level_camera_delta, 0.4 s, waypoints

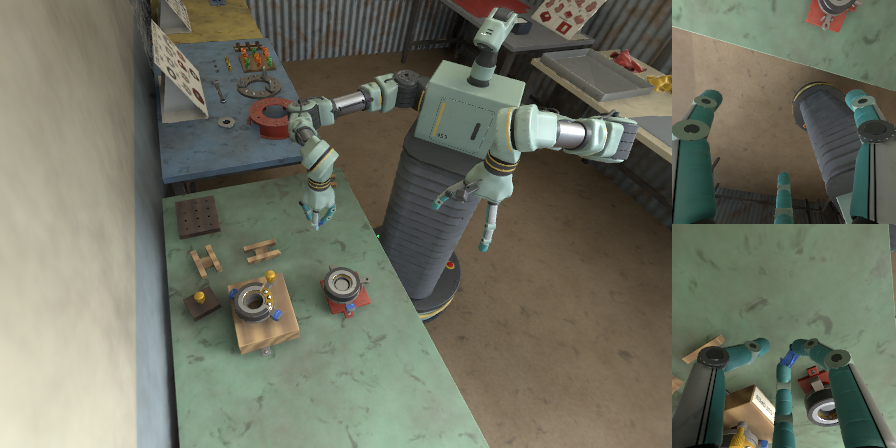R 5 822 722, 0 100 0, 80 0 -60, 28, tips 0 -27 146, 17 9 149, -17 9 149. L 354 596 557, 0 100 0, -90 0 43, 142, tips 0 82 147, 71 -41 147, -71 -41 147. Base. Camera 928, 6 75 65, 100 -7 0

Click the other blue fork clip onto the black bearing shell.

R548501402500561500485t500500500i483499494m517499494 L500500500500500500500 B500500500
